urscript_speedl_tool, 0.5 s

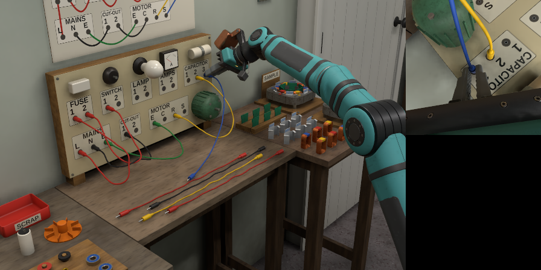R 11 510 1637, -78 53 34, -61 -50 -62, 10. Base. Camera 723, -1 41 91, 100 3 0

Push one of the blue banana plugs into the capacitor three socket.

speedl(in_tool([0.003, -0.001, -0.007, -0.01, 0.02, 0.00]), a=5)
rq_move(197)
set_base([0.001, 0.000, 0.002])
